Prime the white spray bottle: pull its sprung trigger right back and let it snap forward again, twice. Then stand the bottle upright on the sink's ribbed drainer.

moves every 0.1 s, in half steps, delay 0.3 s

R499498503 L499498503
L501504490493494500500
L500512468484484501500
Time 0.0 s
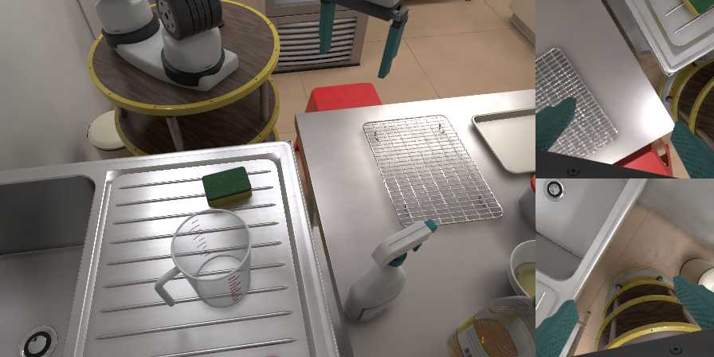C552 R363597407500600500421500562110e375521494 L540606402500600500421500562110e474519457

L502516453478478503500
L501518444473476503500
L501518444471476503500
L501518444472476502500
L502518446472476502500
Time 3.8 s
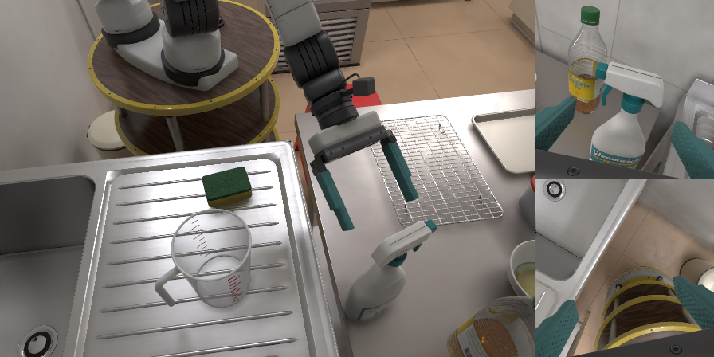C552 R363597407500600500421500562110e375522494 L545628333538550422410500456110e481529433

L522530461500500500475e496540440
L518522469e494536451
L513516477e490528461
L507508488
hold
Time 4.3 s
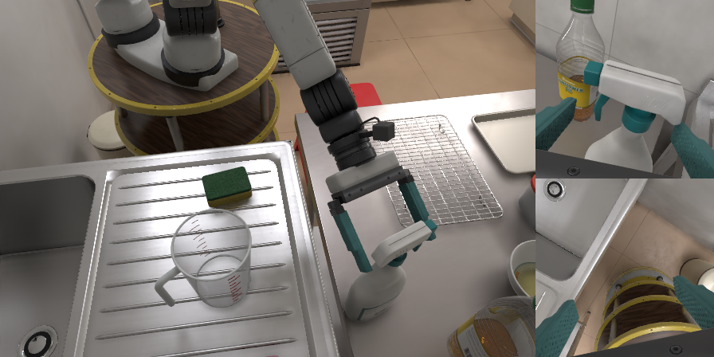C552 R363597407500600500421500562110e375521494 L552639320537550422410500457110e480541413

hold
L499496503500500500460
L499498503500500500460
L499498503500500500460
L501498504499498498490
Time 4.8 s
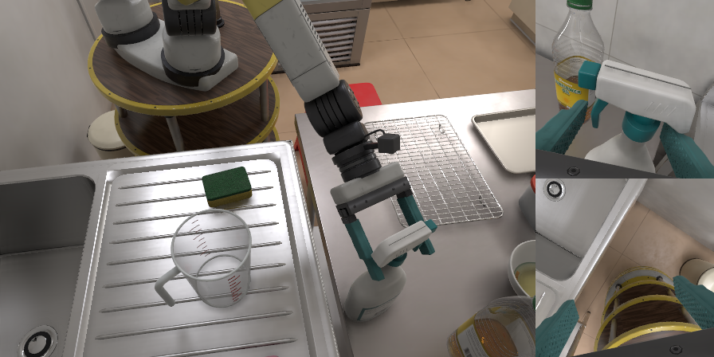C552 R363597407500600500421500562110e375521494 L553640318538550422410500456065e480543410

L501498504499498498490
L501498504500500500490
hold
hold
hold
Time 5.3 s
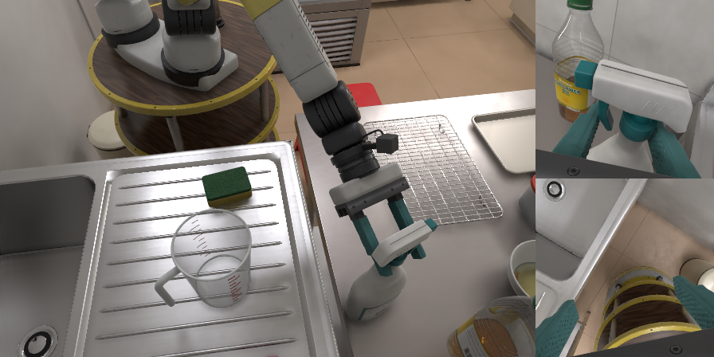C552 R363597407500600500421500562110e375521494 L553640318538550422410500456053e479543410

hold
hold
L499498503500500500540
L499498503500500500540
L499498503500500500540
L499498503500500500540
L499498503500500500540
L498498501500500500520
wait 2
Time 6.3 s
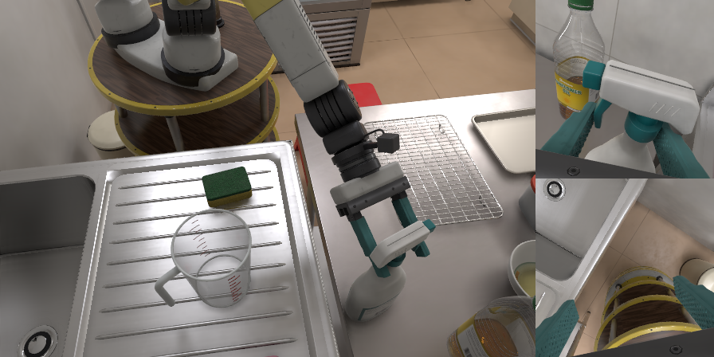C552 R363597407500600500421500562110e375521494 L553640318538550422410500456086e479543410

L499496503500500500460
L499496503500500500460
L499496503500500500460
L499498503500500500460
L501498502500500500460
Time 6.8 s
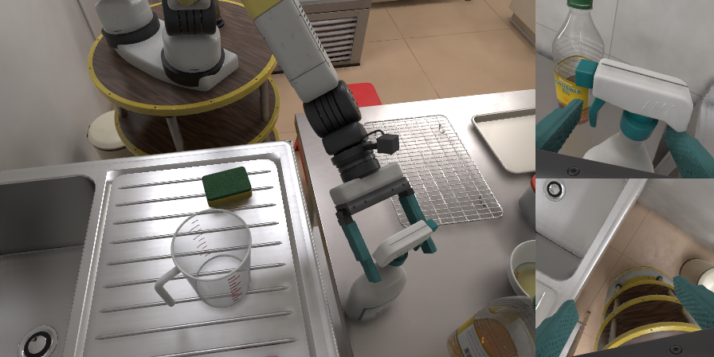C552 R363597407500600500421500562110e375521494 L553640318538550422410500456096e479543410

L501498502500500500460
L501498504500500500490
L501498504499500498490
L501496504499500498490
L502496503500500500490
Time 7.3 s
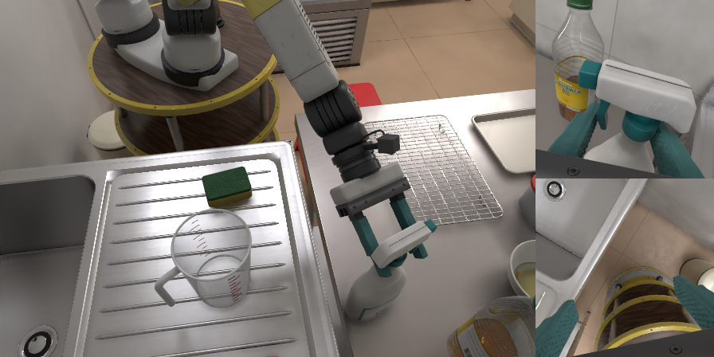C552 R363597407500600500421500562110e375521494 L553640318538550422410500456058e479543410

L501498502500500500490
hold
L499498503
hold
hold
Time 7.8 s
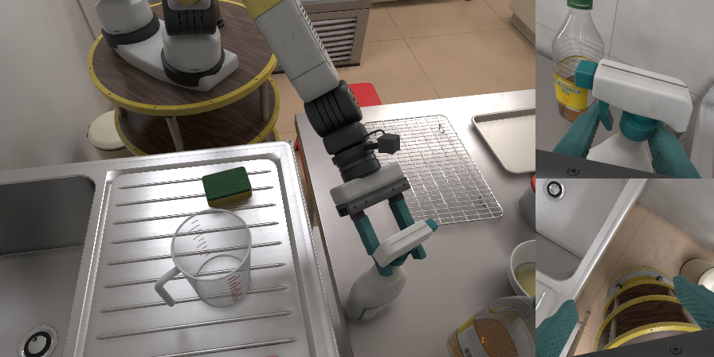C552 R363597407500600500421500562110e375521494 L553640318538550422410499456053e479543410

hold
hold
L501498504500500500540
L501498504500500500540
L498498501500500500535
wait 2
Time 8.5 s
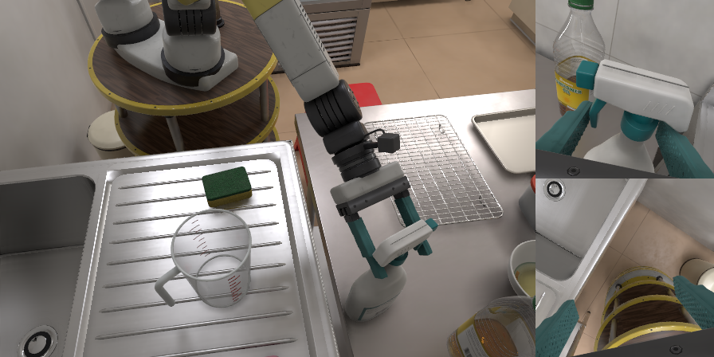C552 R363597407500600500421500562110e375521494 L553640318538550422410500456093e479543410

hold
hold
hold
L492484520
L477464549500498500500
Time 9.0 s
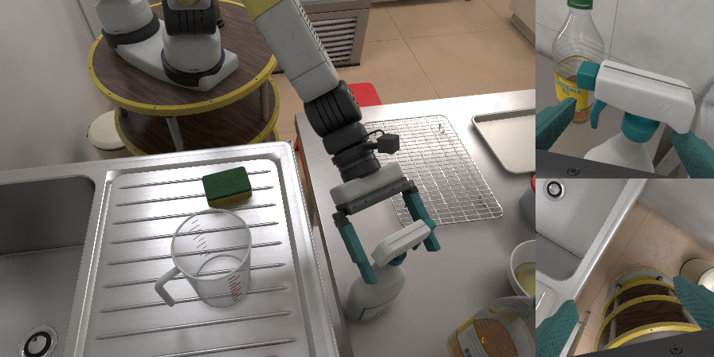C552 R363597407500600500421500562110e375521494 L553640318538550422410500456110e479543410

L470450566502490503500e460448551
L470450563504476509500e439452548
R499500503 L472454552506468513460e429460541
L477456544506464513500e425470531
L480458538506464513500e422480521
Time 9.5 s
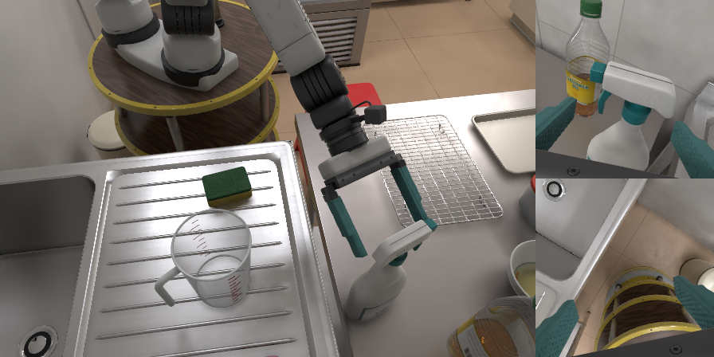C552 R363597407500600500421500562110e375521494 L548632328541552425413499451110e475536417

L480460528507464514500e426490511
L482460519507464514500
L485462513506464513500
L487466506506464513500e466506492
L490470499506464513500e491506489
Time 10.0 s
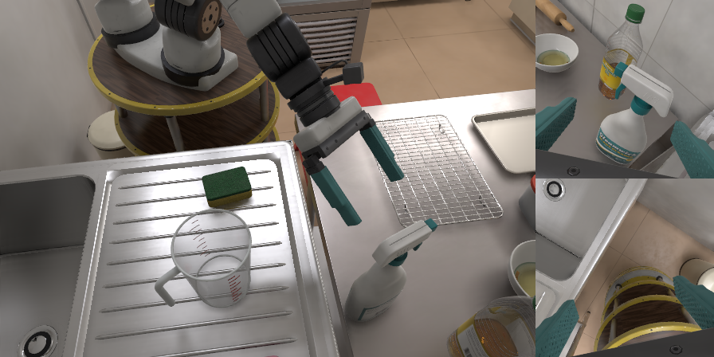C552 R363597407500600500421500562110e375521494 L542620338556563447436492423096e453527427

L496472493506464513500e506508484
L495476489506464513500e515514473
L496482483506464513500e520520462
L500486478506466513500e525528452
L502492474506466513500e530538444
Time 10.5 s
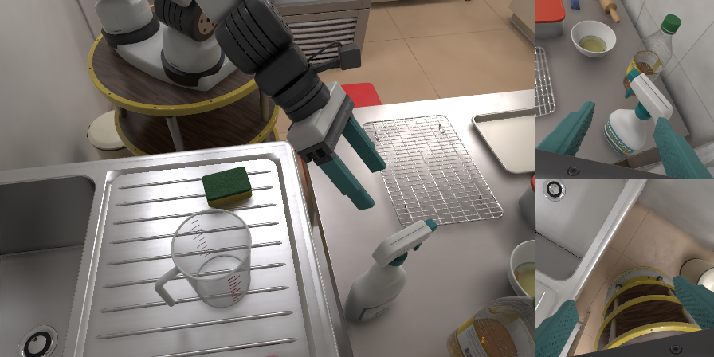C552 R363597407500600500421500562110e375521494 L540613337561572468464490407070e450528425

L505496472506466513500e534546436
L508500468506466513500e540558430
L508506466506466513500e552570427
L511512466506468513500e565580428
L515514466505470511500e571592430
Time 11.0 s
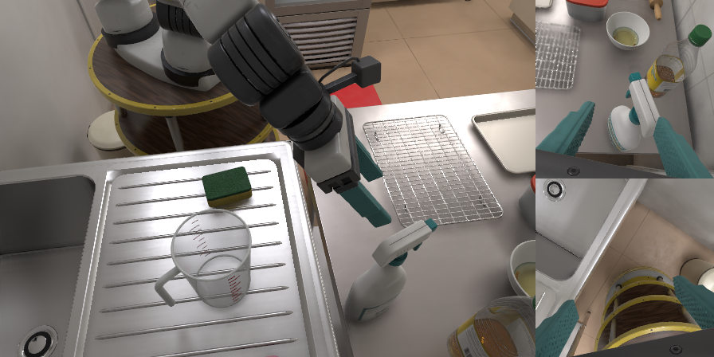C552 R363597407500600500421500562110e375521494 L540611330559581493497494400070e458537412

L514514471502474511500e567598438
L508508487502484506500e540566463
L502500499
hold
hold
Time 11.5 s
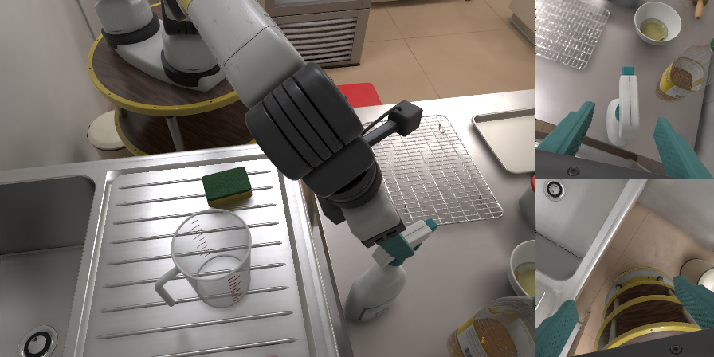C552 R363597407500600500421500562110e375521494 L543616320548587514526501403070e476562392

L508514504
L519532507e515502504
L524542508e523502506
L523540509498502501485e522504504
L519536507e519504504
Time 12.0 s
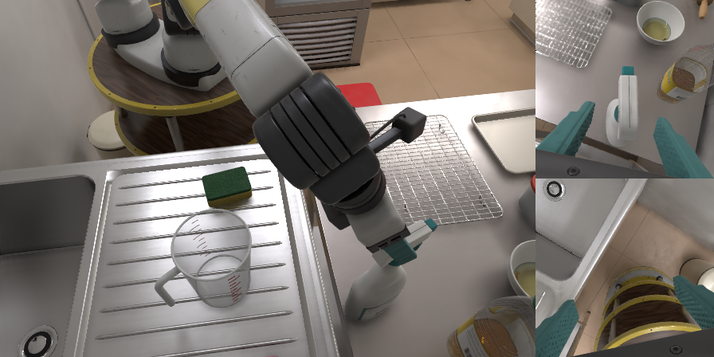C552 R363597407500600500421500562110e375521494 L545618320548587513526500403070e477562392

L516528506e518506502
L508516504e510506501
Le503504498
hold
L501496504500500500460
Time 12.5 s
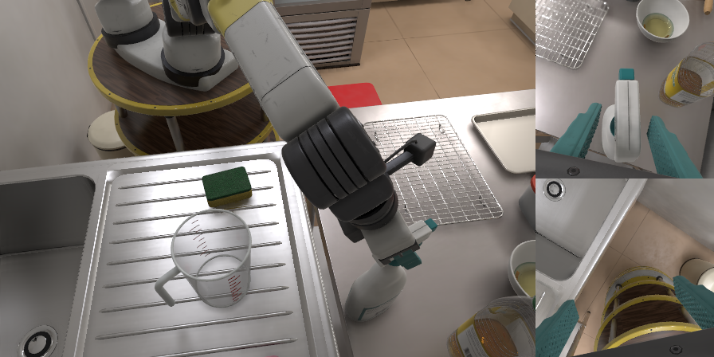C552 R363597407500600500421500562110e375521494 L550628321548587513525500403055e483562394

L501498504500502500460
L499498503500500500466
hold
L499494503499502498500
L499478506499506498500
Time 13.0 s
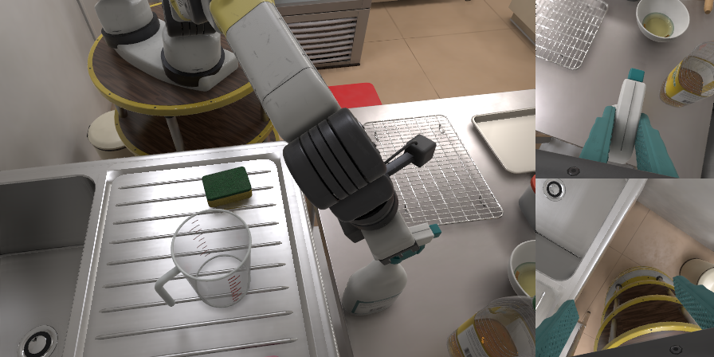C552 R363597407500600500421500562110e375521494 L550628322548587512525500403024e483562394

L500452507499512498500e509476520
L498420508500518500500e519464535
L495396511498522501500e519456543
L491388511497524499500e507452543
L487388516497526499500e494450545
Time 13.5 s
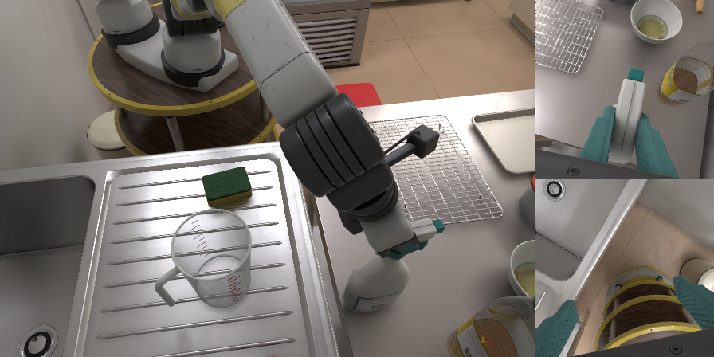C552 R363597407500600500421500562110e375521494 L550620322549587509516501401024e485557399

L473396525497528499500
L460406534499526498500
L441424545499524498500
L426446555500520500500
L416468561500518500500
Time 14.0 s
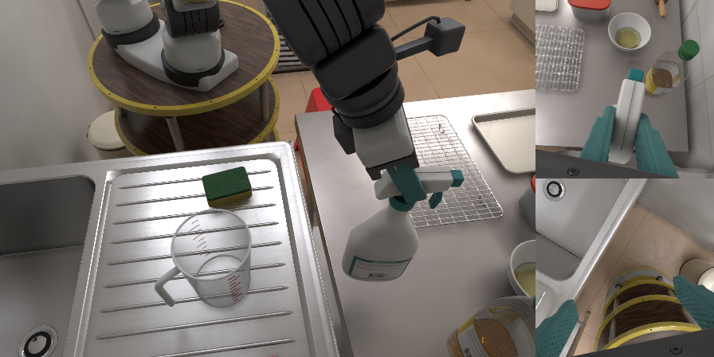C552 R363597407500600500421500562110e375521494 L544593327550587496492500400024e483541414

L411484562501518502500
L411490562501520502500
L410492560501520502500
L409492559500518500500
L407494555500518500500
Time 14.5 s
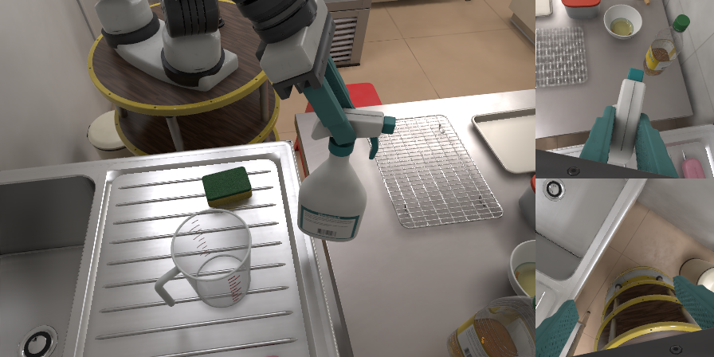C552 R363597407500600501421500562110e375521494 L522586342548586486472500404024e473524439

L403494549500518500500
L401494542501518502500
L397494533500520500500
L396494524500520500500
L393492509500518500500
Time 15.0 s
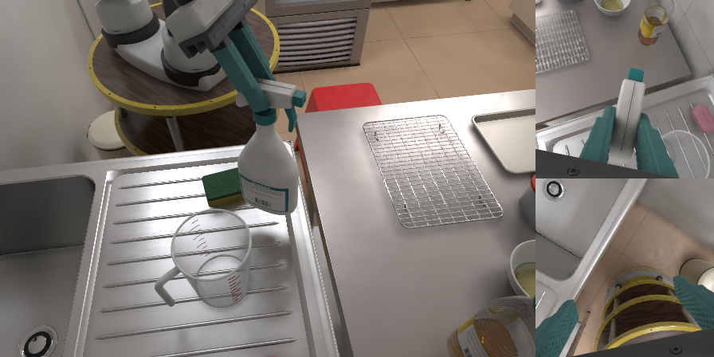C552 R363597407500600501421500562110e375521494 L499586355545586478457500410024e466518456

L392494498500518500500
L393498488498520501500
L396502481498520501500
L408516482500518500500
L425536485500516500500
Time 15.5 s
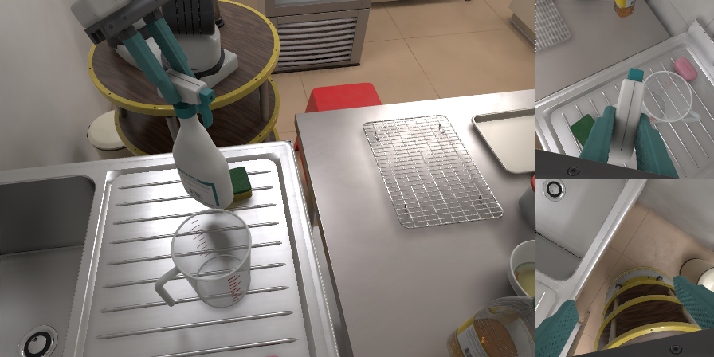C552 R363597407500600500421500562110e375521494 L470586358541587471441500419024e463517463

L455544494500514500500
L481538501500510500500
L496518505
L499502503502502499500
hold
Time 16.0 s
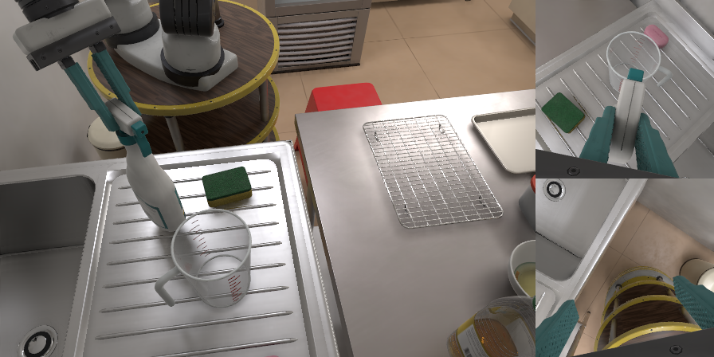C552 R363597407500600500421500562110e375521494 L450596353535586464429499429024e463518456

hold
hold
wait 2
L502494506
hold
hold
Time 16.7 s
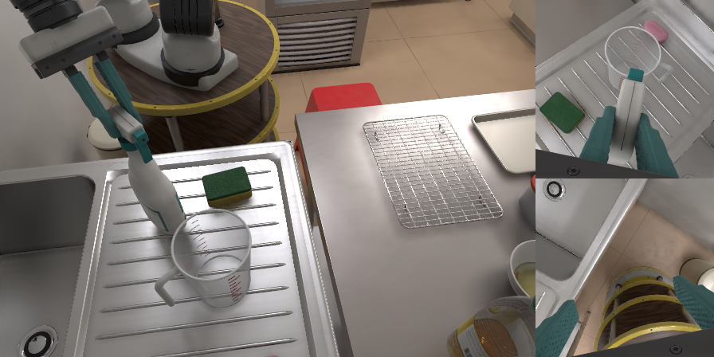C552 R363597407500600500421500562110e375521494 L450597353535587464429500430024e463518455

hold
L498508504
L498522504
L499526503
L501520504
L499514506
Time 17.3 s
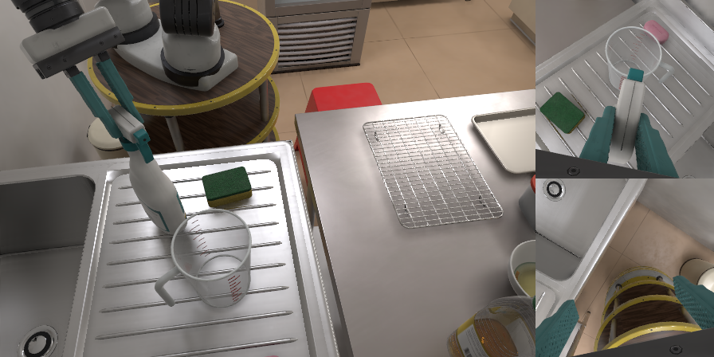C552 R363597407500600500421500562110e375521494 L450599353535586464429500430024e463518455

L499510506
L498504504
hold
hold
hold
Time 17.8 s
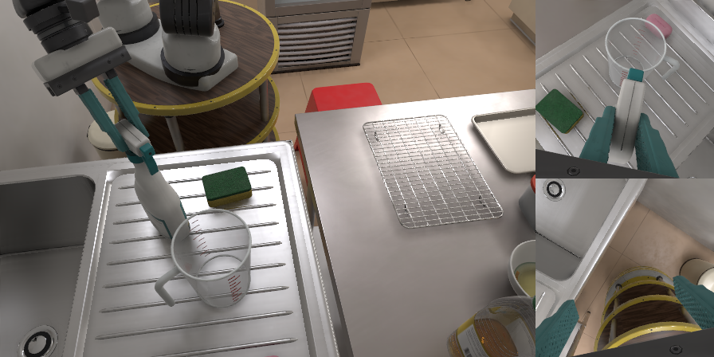C552 R363597407500600500421500562110e375521494 L450604353535587464429500430024e463518454

L501506504500500500526
hold
hold
hold
hold
hold
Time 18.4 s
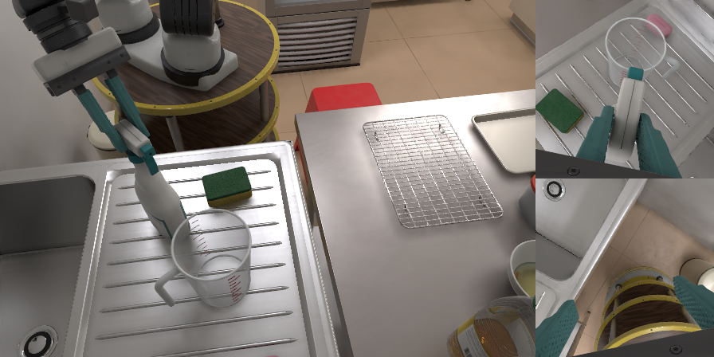C552 R363597407500600500421500562110e375521494 L450605353535587464429500430039e463518453

L497490507500500500540
L491476511500500500540
L483456518500500500539
L478438524
L479428526
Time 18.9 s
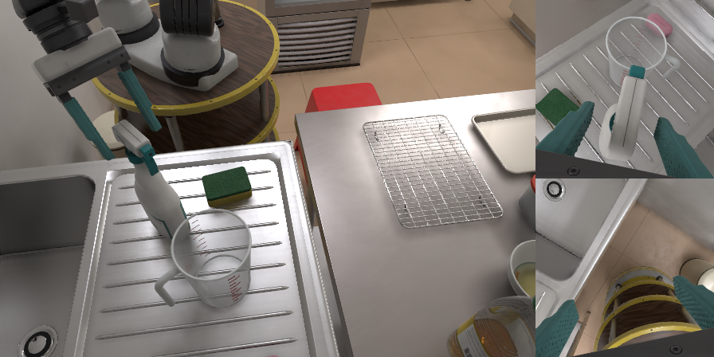C552 R363597407500600500421500562110e375521494 L449603354535587464429500430090e462518454

L481424522
L485432517
L490446514
L495466511
L499486506
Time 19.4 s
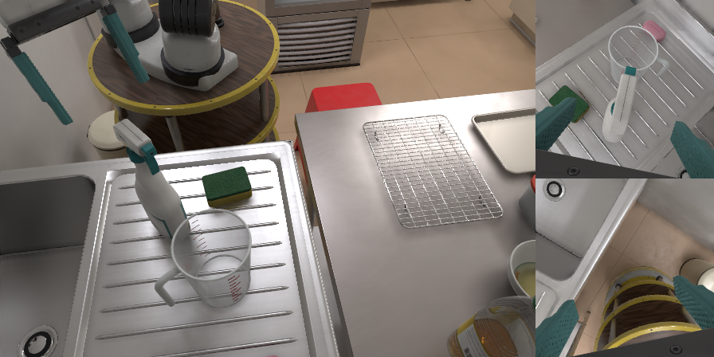C552 R363597407500600500421500562110e375521494 L444585359535587464428500430110e462517461

hold
hold
hold
hold
hold
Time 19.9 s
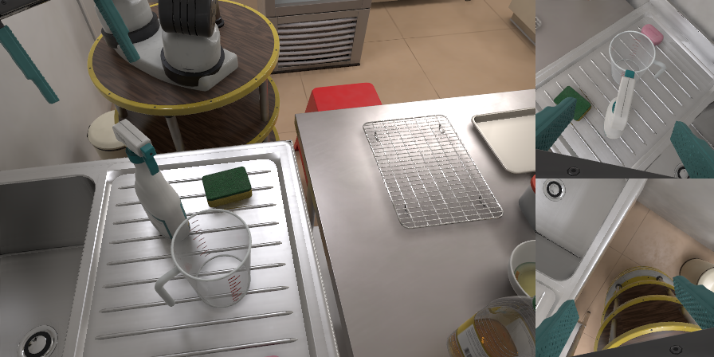C552 R363597407500600500421500562110e375521494 L443580360535587464429500430110e462517462

L499500503
hold
hold
hold
hold
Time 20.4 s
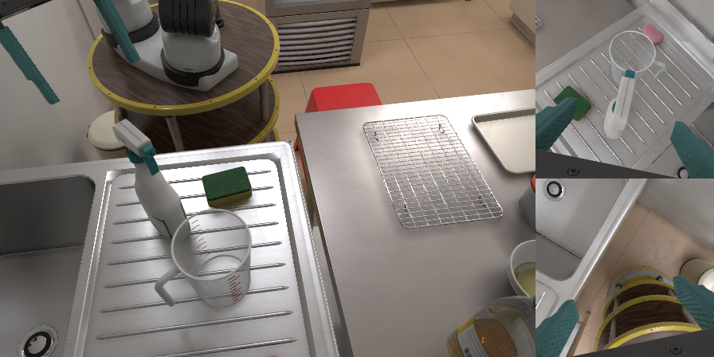C552 R363597407500600500421500562110e375521494 L443581360535587464429500430110e462517462

hold
hold
hold
hold
hold
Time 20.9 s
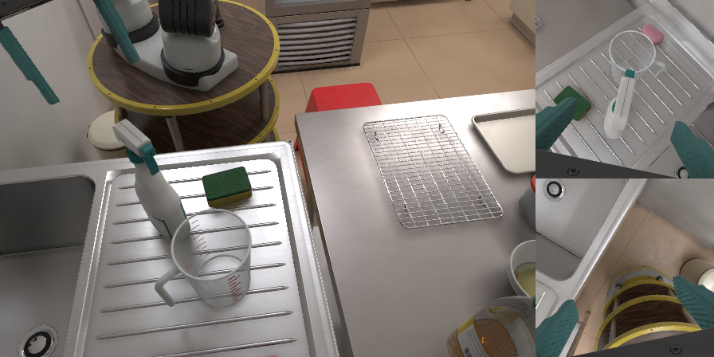C552 R363597407500600500421500562110e375521494 L443581360535587464429500430110e462517462

done
